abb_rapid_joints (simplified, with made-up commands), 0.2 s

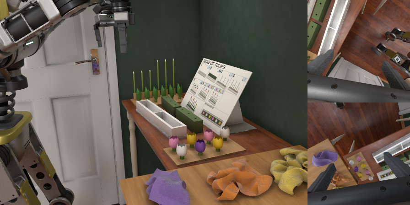R joints 117 11 -93 79 -64 97 -112, 434 -2 411, 0 0 -100, 0 100 0, 110. L joints 141 63 -119 112 -61 89 -14, 379 257 399, 9 -15 -98, -87 -50 0, 110. Torso joints 447. Base. Camera 462 -1080 546, 6 95 -31, 100 -8 -4
T_ROB_R: MoveAbsJ [117.1,11.2,-93.5,78.7,-64.3,96.9,-111.7], v10, fine, tool0;
T_ROB_R: g_MoveTo 110.0;
T_ROB_L: MoveAbsJ [141.0,62.9,-118.7,112.4,-60.9,88.8,-14.3], v10, fine, tool0;
T_ROB_L: g_MoveTo 110.0;
Set_torso [447.3];
Set_base [0.0,0.0,0.0];

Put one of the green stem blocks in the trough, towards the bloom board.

T_ROB_R: MoveAbsJ [117.0,11.0,-93.5,78.4,-64.3,97.0,-111.9], v200, fine, tool0;
T_ROB_L: MoveAbsJ [140.9,62.9,-118.7,112.1,-60.9,88.7,-14.5], v200, fine, tool0;
Set_base [33.3,0.5,1.4];
